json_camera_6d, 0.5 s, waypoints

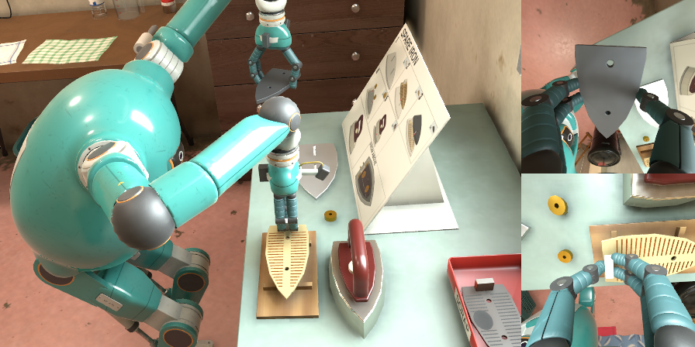R 54 91 1166, 9 80 59, -6 59 -80, 5, tips 0 -10 144, 12 12 146, -12 12 146. L 37 -232 1477, 7 82 57, 88 22 -43, 74, tips 0 47 145, 12 -45 147, -12 -42 147. Base. Camera 830, -9 -80 -59
{"right": {"position": [0.054, 0.091, 1.166], "rotation": [0.994, -0.041, -0.103, -0.059, 0.595, -0.802], "gripper": 0.005, "thumb": [0.000, -0.010, 0.144], "index": [0.012, 0.012, 0.146], "middle": [-0.012, 0.012, 0.146]}, "left": {"position": [0.037, -0.232, 1.477], "rotation": [0.478, -0.528, 0.702, 0.876, 0.225, -0.427], "gripper": 0.074, "thumb": [0.000, 0.047, 0.145], "index": [0.012, -0.045, 0.147], "middle": [-0.012, -0.042, 0.147]}, "base": [0.000, 0.000, 0.000]}

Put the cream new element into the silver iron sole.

{"right": {"position": [0.083, 0.005, 1.265], "rotation": [0.994, -0.051, -0.100, -0.053, 0.574, -0.817], "gripper": 0.000, "thumb": [0.000, 0.019, 0.125], "index": [0.012, -0.012, 0.134], "middle": [-0.012, -0.012, 0.133]}, "left": {"position": [0.051, -0.179, 1.540], "rotation": [0.478, -0.527, 0.703, 0.876, 0.224, -0.427], "gripper": 0.059, "thumb": [0.000, 0.006, 0.135], "index": [0.012, -0.011, 0.140], "middle": [-0.012, -0.011, 0.140]}, "base": [0.000, 0.000, 0.000]}
